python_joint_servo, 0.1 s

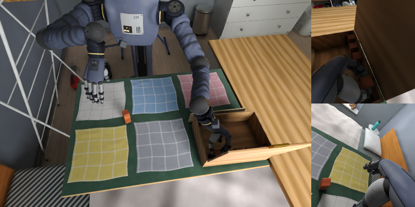R joints 92 21 -70 96 -122 98 -114, 580 -38 230, 0 0 -100, 100 0 0, 96, tips 15 -12 123, 21 106 124, 4 106 125, -13 107 122, -28 104 102. L joints 64 29 -35 56 8 -88 119, 747 448 96, 58 -1 -81, 19 -97 14, 25, tips 16 -26 124, 24 -67 125, 6 -66 126, -10 -42 56, -22 -42 51. Torso joints 578. Base. Camera 1029 219 799, -57 -5 -82, -10 100 0
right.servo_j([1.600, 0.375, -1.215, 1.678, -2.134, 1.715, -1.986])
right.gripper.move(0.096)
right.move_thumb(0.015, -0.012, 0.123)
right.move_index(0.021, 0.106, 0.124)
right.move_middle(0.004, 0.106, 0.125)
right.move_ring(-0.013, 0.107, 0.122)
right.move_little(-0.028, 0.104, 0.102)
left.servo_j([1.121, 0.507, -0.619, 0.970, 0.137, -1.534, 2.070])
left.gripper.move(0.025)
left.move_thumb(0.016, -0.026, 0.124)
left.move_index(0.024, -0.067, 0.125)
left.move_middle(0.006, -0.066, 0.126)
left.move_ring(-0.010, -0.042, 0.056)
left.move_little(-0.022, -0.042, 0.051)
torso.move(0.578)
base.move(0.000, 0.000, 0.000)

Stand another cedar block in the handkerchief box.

left.servo_j([1.114, 0.506, -0.618, 0.968, 0.134, -1.527, 2.075])
left.gripper.move(0.011)
left.move_thumb(0.016, -0.043, 0.119)
left.move_index(0.023, -0.059, 0.123)
left.move_middle(0.006, -0.057, 0.122)
